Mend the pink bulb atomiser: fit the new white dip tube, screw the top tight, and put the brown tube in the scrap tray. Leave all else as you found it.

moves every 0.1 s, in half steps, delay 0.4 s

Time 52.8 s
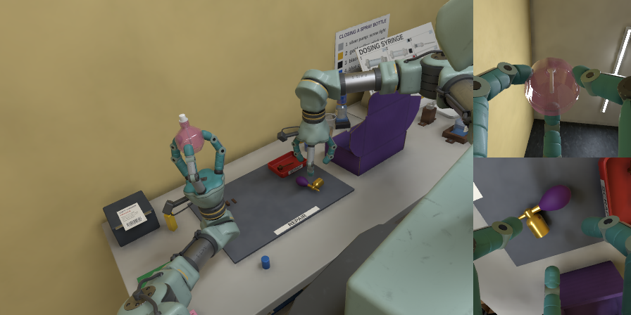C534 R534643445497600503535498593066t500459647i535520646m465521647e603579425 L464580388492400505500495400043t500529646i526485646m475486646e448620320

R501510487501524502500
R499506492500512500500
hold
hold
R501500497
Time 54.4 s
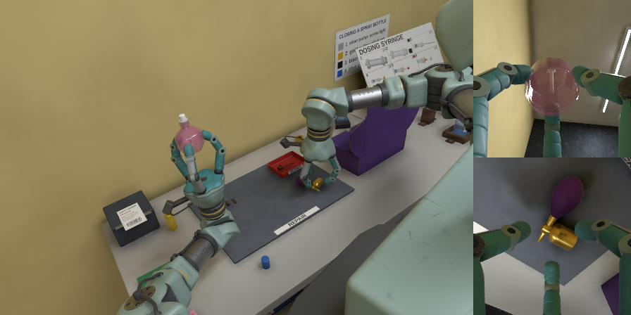C534 R535653439496600505574500567049t500468647i529517646m472516647e607587424 L464580388492400505500495400043t500529646i526485646m475486646e448620320

Rt500505500i496498500m505497500
Rt500505500i497498500m505497500
Rt500505500i497497500m505497500
Rt500503500i496497500m505497500 Lt501479492m527518484
Rt500503498i496498498m505497497
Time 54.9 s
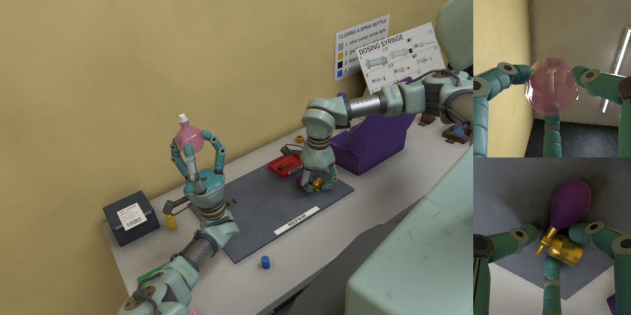C534 R535659439496600505574500567034t500476647i523514646m479512647e606589424 L464580388492400505500495400043t500529646i526485646m475486646e448620320

Rt500508496i490495495m510494494
Rt500512494i484492492m516491491
Rt500512494i484492492m516492491
Rt500511495
hold
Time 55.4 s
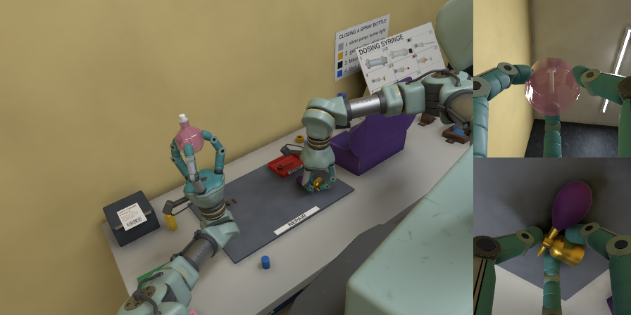C534 R535659439496600505574500567026t500480647i521512647m483509647e606589424 L464580388492400505500495400043t500530646i526486646m474486646e448620320

hold
Rm515493492
R499500498
hold
hold
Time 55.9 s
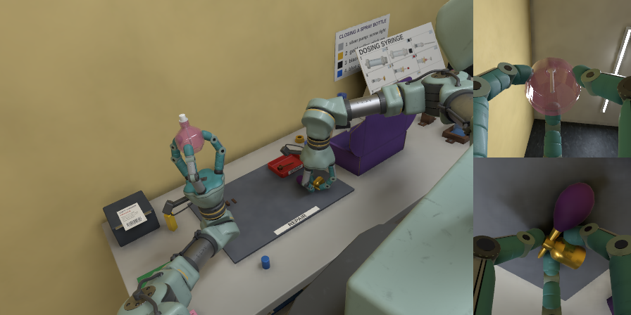C534 R535659439496600505574500567022t500483645i519511645m484508646e606589424 L464580388492400505500495400043t500530646i526486646m474486646e448620320

R499478496 L501502497501502502500
R499456496499498503500 L503502497501506504500
R499434496495496504500 L505504496502510506500
R497430493492492507500 L506506493503514507500
R490434480485490510500 L507508495504516509500
R478440466480486515500 L509508494503520512500
R466438447473482519500 L509508496503522512500
R457432435468476523500 L509510494502524514500
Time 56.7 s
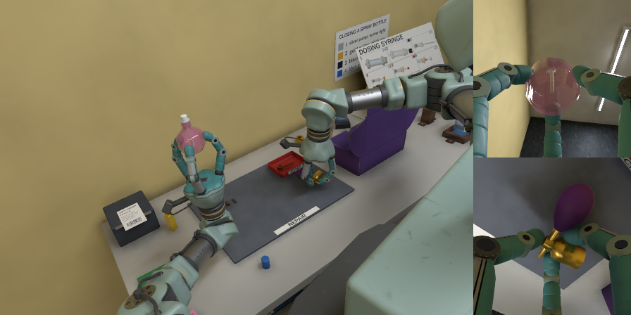C534 R534651439494600504573502568022t500483645i519511645m484508646e607587424 L465580388495400505496496400043t500530646i525486646m474486646e449619320

R454422428464474528500 L509510494502526516500
R455416430459472532500 L510510494503530518500
R456410434458472534500 L511510496501530519500t501478491i473516486m527516485
R460410438457472537500 L511510496501532519500
R461408440457474539500 L511510496499530518500
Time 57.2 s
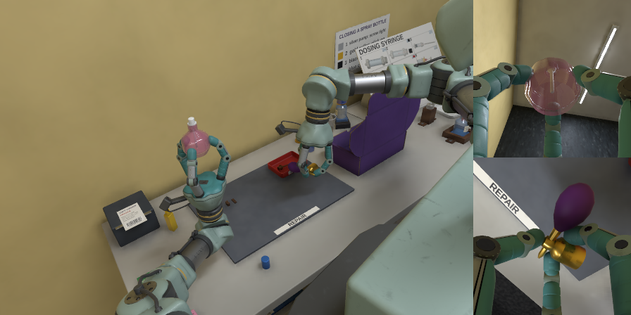C534 R528637430482597485563523575022t500483645i519511645m484508646e608583424 L467582387504400503481496402043t500530646i525486646m474486646e448618321

R462408442457474539500 L509510494499530518500
R462408444457476539500 L509510494499530518500
R463408446457476539500i484494493m516494492 L509510494497530520500
R463408446458476541500 L511510496497530520500
R463406446459476542500 L511510496495530519500
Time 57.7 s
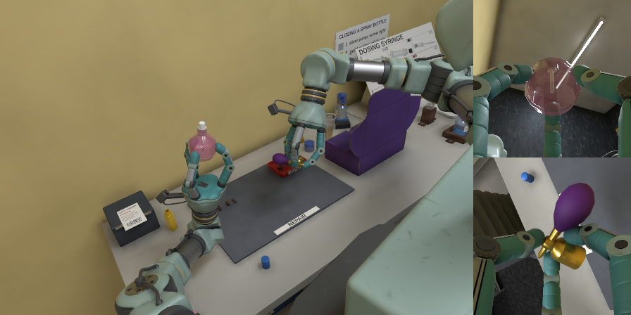C534 R519618416465581452537559572022t500483645i519511645m484508646e606582424 L470584387518402500460493408043t500530646i526486646m474486646e448616323

R463408446459478542500 L513510495495528519500
R461406447459480542500 L510510494495528519500
R459406446459480542500 L510508494495526519500
R456404444459482542500 L509508494494524517500
R453404443461484542500e436532496 L509508494493520516500
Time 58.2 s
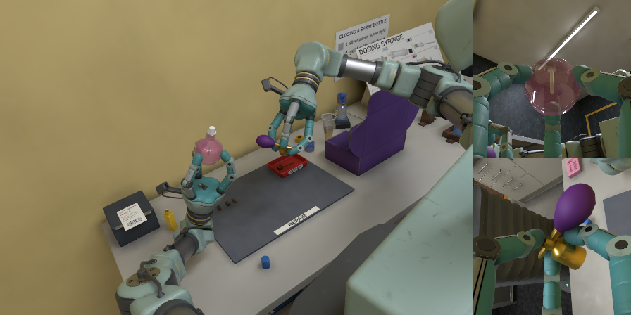C534 R510597404457550425504584554022t500483645i519511645m484509646e601586425 L472586387531405497443484420043t500530646i526486646m474486646e449614324

R452406444463486541500 L509508494494518513500
R451416448467488537500 L509506494496516510500
R452434455474490532500 L509506494496514510500
R456464466481492523500 L507506495497510508500
R462490476485494517500 L507504495497508508500
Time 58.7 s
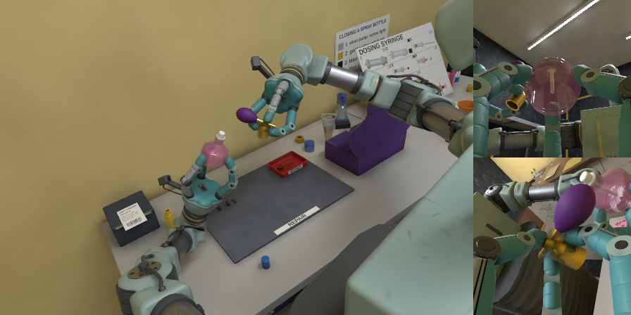C534 R501575393459512410470592525022t500483645i519511645m484509646e589593425 L474589386543410495433472432043t500530646i526486646m474486646e449612326

R475506486
hold
hold
L501500497
hold
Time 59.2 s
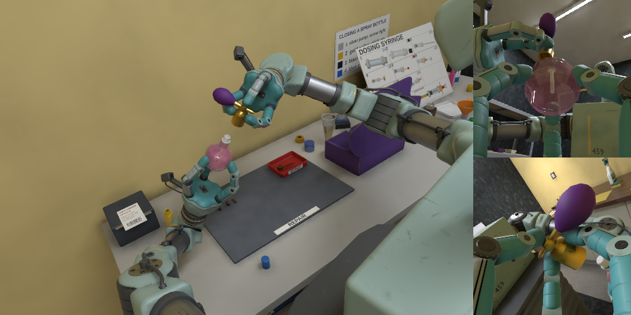C534 R492564385465489407452587508022t500483645i519511645m484509646e576599423 L476590386548413493429466439043t500530646i526486646m474486646e449611326

hold
hold
Rt500509496i484493492
hold
hold
R502502495
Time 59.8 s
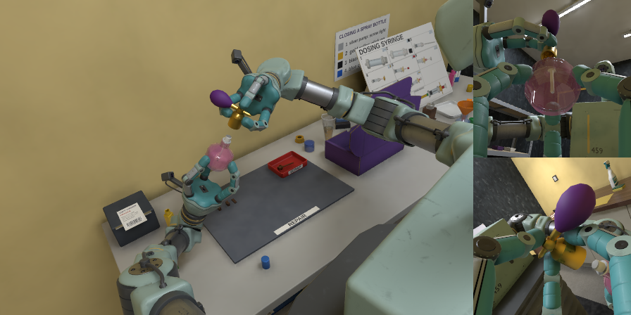C534 R491565385465487407451587507022t500483645i519511645m484509646e574600422 L476590386549413493429465439043t500530646i526486646m474486646e449611326

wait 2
R501500497
hold
R497506497499500503500
R491516495494496507500
R486524493490494508500
R484526493490494508500
R485524495t500508496m517494491
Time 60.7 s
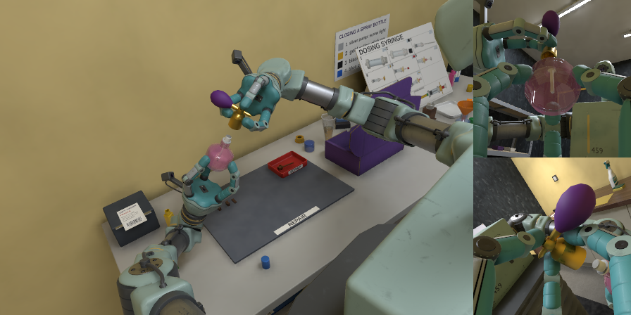C534 R491565385465488407451587507022t500483645i519511645m484509646e574600422 L476590386549413493429465439043t500530646i526486646m474486646e449611326

R488522498
R491518499
hold
hold
hold
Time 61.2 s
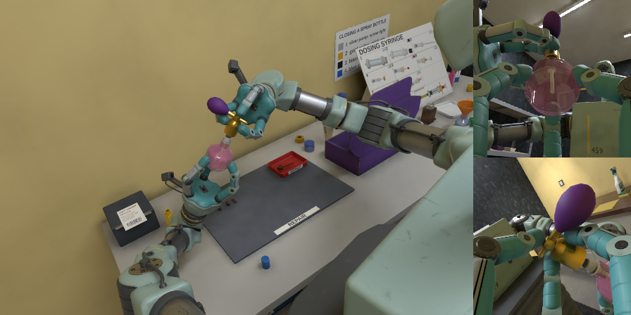C534 R489569385469481407447585501022t500483645i519511645m484509646e570605420 L476590386549413493429465439043t500530646i526486646m474486646e449611326

hold
R498504494
R496510495499498498500
R494514496i483494492
R492514497
R493512499
